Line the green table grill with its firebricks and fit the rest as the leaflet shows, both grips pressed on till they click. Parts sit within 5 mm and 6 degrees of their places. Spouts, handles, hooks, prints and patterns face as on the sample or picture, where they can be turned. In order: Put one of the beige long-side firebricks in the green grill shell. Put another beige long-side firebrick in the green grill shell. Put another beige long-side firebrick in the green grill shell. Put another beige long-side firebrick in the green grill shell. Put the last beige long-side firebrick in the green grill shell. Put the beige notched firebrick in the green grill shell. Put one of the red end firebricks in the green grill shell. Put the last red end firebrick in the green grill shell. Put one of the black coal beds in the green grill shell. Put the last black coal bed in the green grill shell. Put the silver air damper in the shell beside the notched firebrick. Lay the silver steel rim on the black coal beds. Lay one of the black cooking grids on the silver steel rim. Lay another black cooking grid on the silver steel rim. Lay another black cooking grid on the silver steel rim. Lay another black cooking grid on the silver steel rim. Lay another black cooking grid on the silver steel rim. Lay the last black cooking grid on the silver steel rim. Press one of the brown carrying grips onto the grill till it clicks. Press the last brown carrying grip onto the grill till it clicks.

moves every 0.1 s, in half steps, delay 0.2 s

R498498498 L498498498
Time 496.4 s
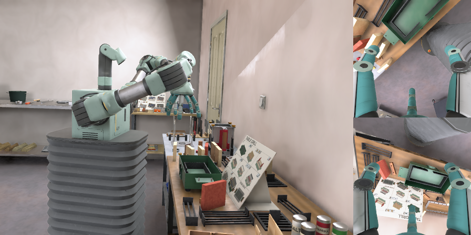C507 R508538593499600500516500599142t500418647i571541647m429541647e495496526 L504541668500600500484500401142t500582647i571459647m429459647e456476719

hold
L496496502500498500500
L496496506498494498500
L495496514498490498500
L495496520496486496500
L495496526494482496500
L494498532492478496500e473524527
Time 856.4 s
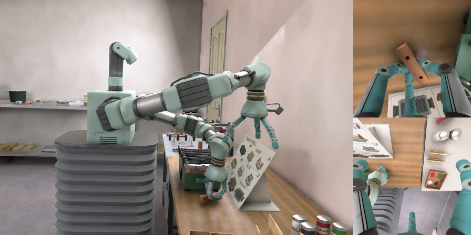C507 R569551514500600500456500410142t500403637i584549637m416548637e512507475 L543620563492599515452483586017t500523646i506488642m494488642e523554620

hold
hold
hold
L496472502500502500500
L496444502500504500500
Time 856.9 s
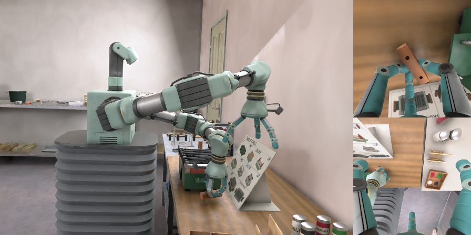C507 R569551514500600500456500410142t500403637i584549637m416548637e512507475 L543618563492599515452483586017t500523646i506488642m494488642e524552620

L496404504500516500500
L494376508500528500500
L495374512498548500500
L491392514498564500500
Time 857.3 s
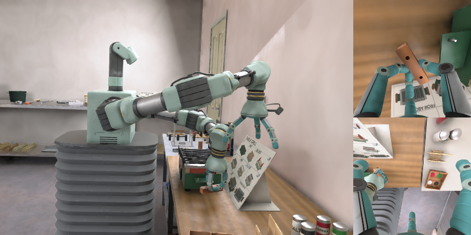C507 R569551514500600500456500410142t500403637i584549637m416548637e512507475 L543609563492599515456483588017t500523646i506488642m494488642e524547621

L489424517498576500500
L489452519498582500500
L491474520498584498500
L491486520496586500500
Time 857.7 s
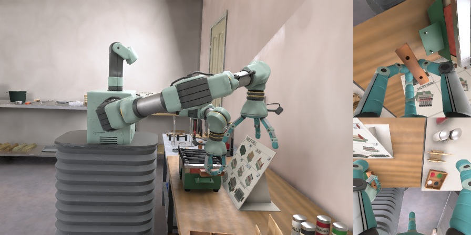C507 R569551514500600500456500410142t500403637i584549637m416548637e512507475 L542593565498599516487484598017t500523646i506488642m494488642e526533624

L491490520496586500500
L489492521496584500500e502490534
L489492519498584500500
L489494519498584498500
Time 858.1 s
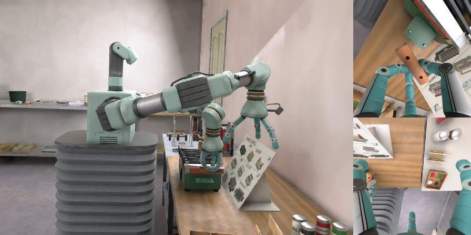C507 R569551514500600500456500410142t500403637i584549637m416548637e512507475 L541591568505599513532486594017t500523646i506488642m494488642e526528629

L491492518498586498500
L491492520498584500500
L491494520498584500500
L491494520498584502500
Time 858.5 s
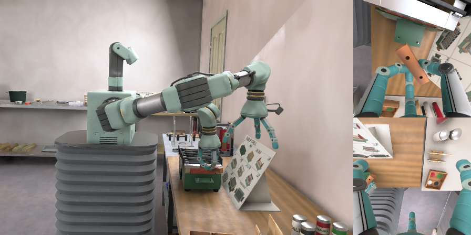C507 R569551514500600500456500410142t500403637i584549637m416548637e512507475 L540591570511599509570486570017t500523646i506488642m494488642e526526634

L491496520498586500500
L491494520498586500500
L491494520498586500500
L493494518500584502500
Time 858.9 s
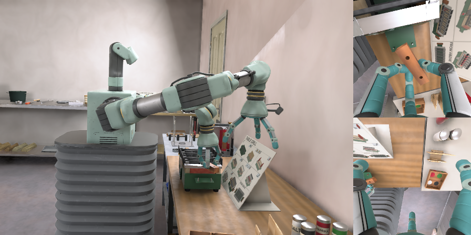C507 R569551514500600500456500410142t500403637i584549637m416548637e512507475 L540590573512599502594487533017t500523646i506488642m494488642e526524640

L493496518500584502500
L493496518500584502500
L491498520500584500500
L491496520502586500500
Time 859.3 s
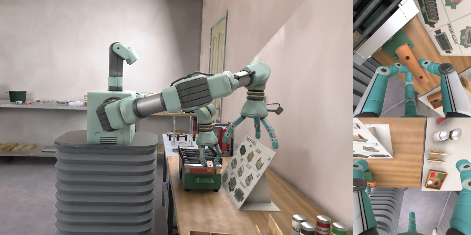C507 R569551514500600500456500410142t500403637i584549637m416548637e512507475 L539590575511599497599488488017t500523646i506488642m494488642e525522646

L491496520502586500500
L493496518502586502500
L493498518502586502500
L493498518502584502500
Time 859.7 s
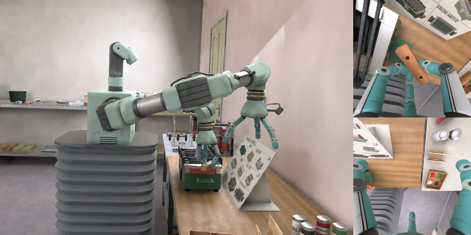C507 R569551514500600500456500410142t500403637i584549637m416548637e512507475 L538590578509599493583489446017t500523646i506488642m494488642e524520651

L493500520502584500500
L493506518502584500500
L493518518502584500500
L493532516502578500500
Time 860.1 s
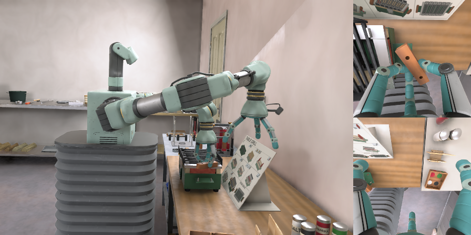C507 R569551514500600500456500410142t500403637i584549637m416548637e512507475 L537590581504600491551490415017t500523646i506488642m494488642e523518654

L493546514502562500500
L495554510500544500500
L496542508
L496524504500512500500
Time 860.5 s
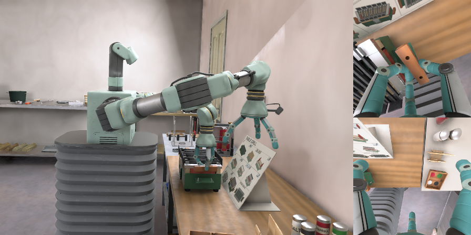C507 R569551514500600500456500410142t500403637i584549637m416548637e512507475 L536595583500600492514492401017t500523646i506488642m494488642e523519655

hold
hold
hold
L498498502
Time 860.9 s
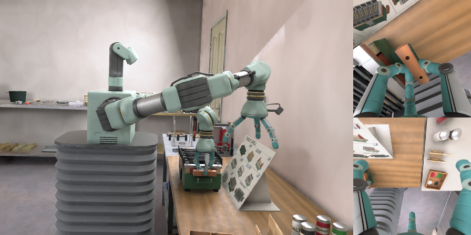C507 R569551514500600500456500410142t500403637i584549637m416548637e512507475 L536600584500600492506492401017t500523646i506488642m494488642e523522655

hold
L500504502
L500510502498500500500
L498514502
L498514502
L498514502
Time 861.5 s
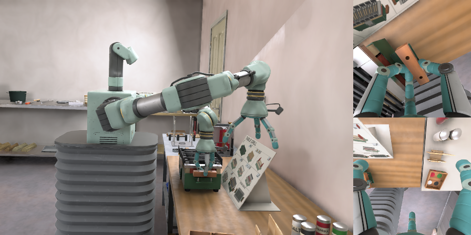C507 R569551514500600500456500410142t500403637i584549637m416548637e512507475 L536601583499600491506491401017t500523646i506488642m494488642e524523655

L498514502
hold
hold
hold
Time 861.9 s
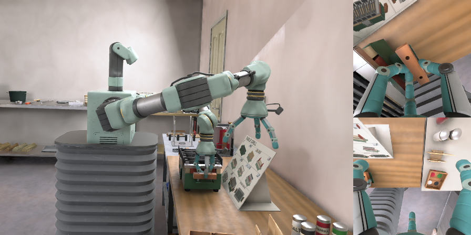C507 R569551514500600500456500410142t500403637i584549637m416548637e512507475 L536603584499600491506491401017t500523646i506488642m494488642e524525655

hold
L498502502
L498508502
L498512502
L496514502
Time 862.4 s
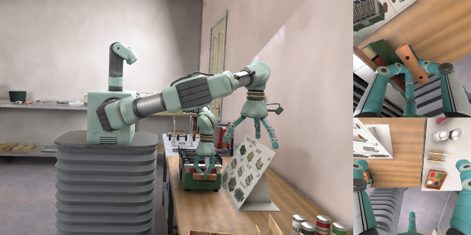C507 R569551514500600500456500410142t500403637i584549637m416548637e512507475 L536604584499600491506491401017t500523646i506488642m494488642e524525655

L496512502
L496510502
L498510502
L498512502
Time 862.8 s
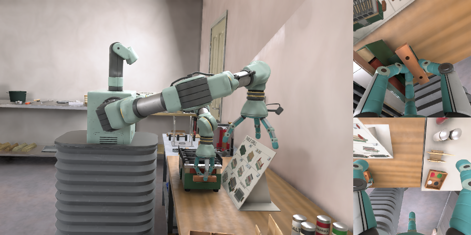C507 R569551514500600500456500410142t500403637i584549637m416548637e512507475 L536606584500600491506491401017t500523646i506488642m494488641e524527655

L498516502
L498518502
L496522502
L496522502
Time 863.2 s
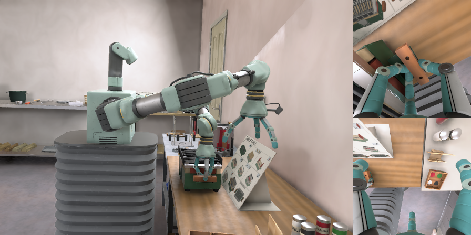C507 R568551514500600500456500410142t500403637i584549637m416548637e512507475 L536606583500600491506491401017t500523646i505488641m494488641e524527655

L496522502
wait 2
L496514504
L496508504
L496504502
L496500502
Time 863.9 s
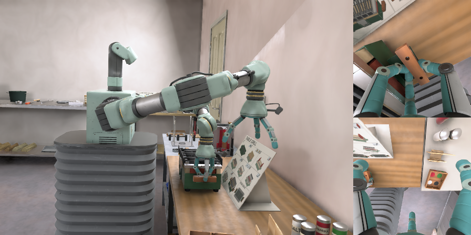C507 R568551514500600500456500410142t500403637i584549637m416548637e512508475 L536607583500600490506490401017t500523646i505488641m494488641e524527655

hold
L496500502
Li485518486
hold
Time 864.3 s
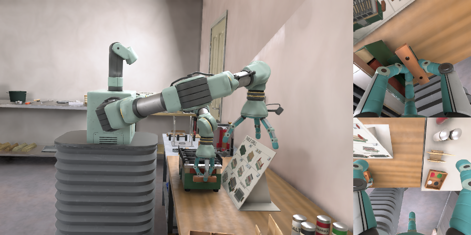C507 R569551514500600500456500410142t500403637i584549637m416548637e512507475 L536607583500600491506491401017t500523646i505488641m494488641e524527655

hold
L496496504
L496492504
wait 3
L496496502
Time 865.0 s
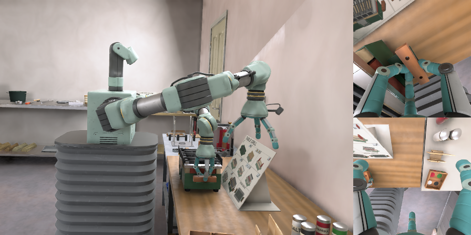C507 R569551514500600500456500410142t500403637i584549637m416548637e512507475 L536606583499600491506491401017t500523646i505488642m494488642e524527655

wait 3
L496494502t500477488i486515488m514515488
L496492502504500500500t500490496i494507496m506507496
L496492502506500500500t500501500i501500500m499500500
L498492500510500502500t500502500i502499500m498499500
L498494500512500501500t500502500i503498500m497498500
L498494498516500501500t500503500i503498500m496498500
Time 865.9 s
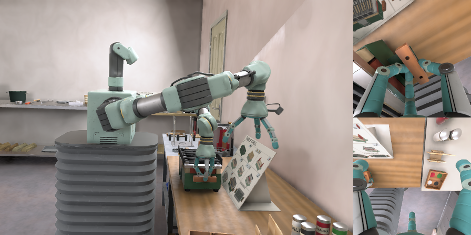C507 R569551514500600500456500410142t500403637i584549637m416548637e512507475 L536606584500600492506492401019t500524647i506488642m494488642e524526654

L498496498516500499500t500506499i513497502m487497502
L498496496516500499500t500505500i514498504m486498504
R498498502 L498498498512500501500t500501500i512499504m488499504
L498498498510500502500i507500502m493500502
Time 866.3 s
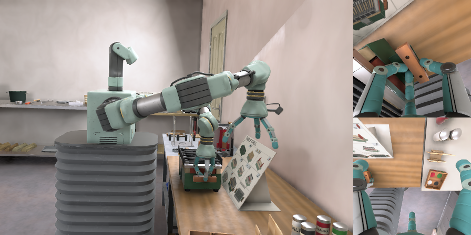C507 R569551514500600500456500410142t500403637i584549637m416548637e512507475 L536606583499600500507500400028t500529647i512485643m488486643e525524649

Lt500499500i504500501m496500501
L498498502504500500500i503500500
Lm498500500
hold
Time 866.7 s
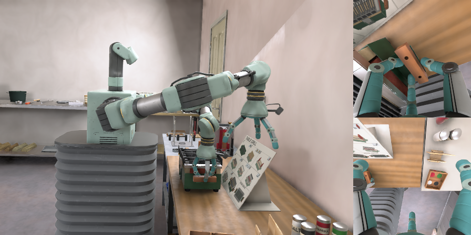C507 R569551514500600500456500410142t500403637i584549637m416548637e512507475 L536606583498600506507506400042t500530647i524485646m476485646e525523645

Lm499500500
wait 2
L496478500
L496458500
L496436500
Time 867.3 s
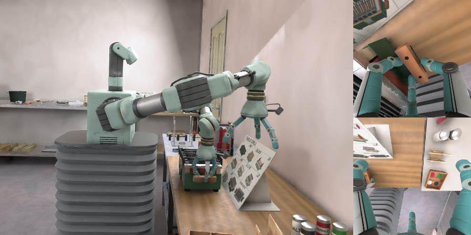C507 R569551514500600500456500410142t500403637i584549637m416548637e512507475 L536606583498600507507507400044t500530647i525484646m475485646e525522644

L498424502
L498410506
L499398514t500505500i504498500m496498500
L502384534498500500500t500513500i512494500m488494500
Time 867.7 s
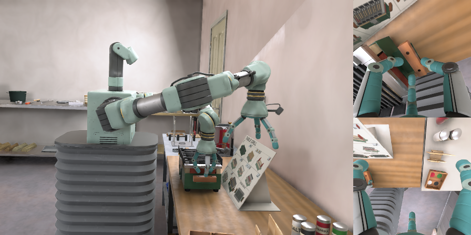C507 R569551514500600500456500410142t500403637i584549637m416548637e512507475 L536598583499600506507507400044t500530647i525484646m475485646e524517645

L505374554t500520500i518490500m482490500
L510372580496500498500t500520500i518490500m482490500
L511378598496500498500t500513500
L514388613494500498500
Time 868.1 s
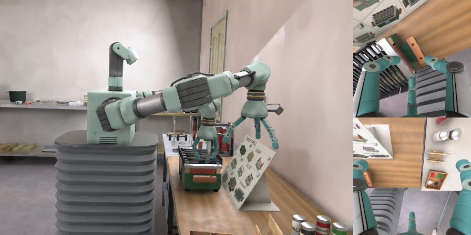C507 R569551514500600500456500410142t500403637i584549637m416548637e512507475 L537582587499600506507506400067t500542647i535479646m465480646e521506650

L516398621
L516408625494500500500
L516418619
L513434601496500500500
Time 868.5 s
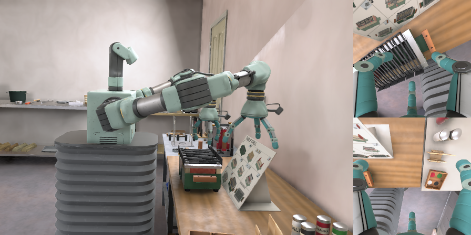C507 R569551514500600500456500410142t500403637i584549637m416548637e512507475 L539564602500600503507503400093t500555647i547473646m453473646e512496665

L508450580496500498500
L504468550
hold
hold
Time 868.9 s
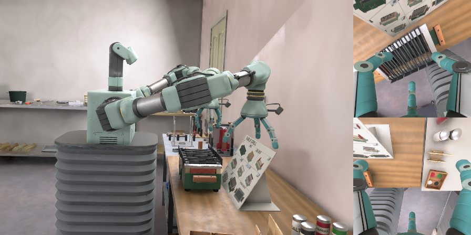C507 R569551514500600500456500410142t500403637i584549637m416548637e512507475 L542553619500600500506500400093t500555647i547473646m453473646e504491678

hold
hold
hold
hold
hold
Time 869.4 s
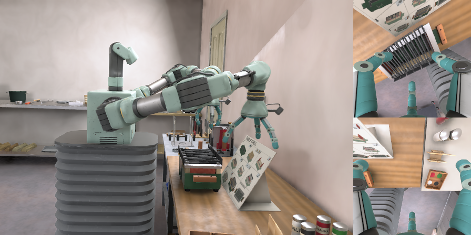C507 R569551514500600500456500410142t500403637i584549637m416548637e512507475 L542551622500600500507500400093t500555647i547473646m453473646e502491680

L496498500
L496498498
hold
hold
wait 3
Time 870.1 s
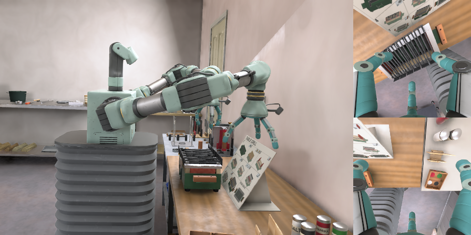C507 R569551514500600500456500410142t500403637i584549637m416548637e512507475 L542551622500600500507500400093t500555647i547473646m453473646e502490680

hold
hold
hold
hold
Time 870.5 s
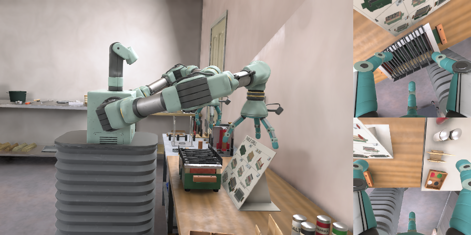C507 R569551514500600500456500410142t500403637i584549637m416548637e512507475 L542551622500600500506500400093t500555647i547473646m453473646e502490680

hold
hold
hold
hold
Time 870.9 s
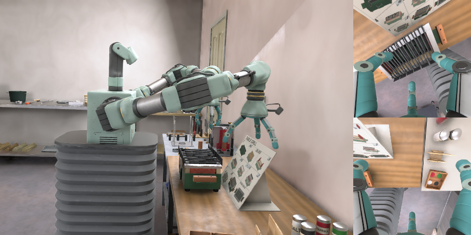C507 R569551514500600500456500410142t500403637i584549637m416548637e512507475 L542551622500600500507500400093t500555647i547473646m453473646e502490680

done
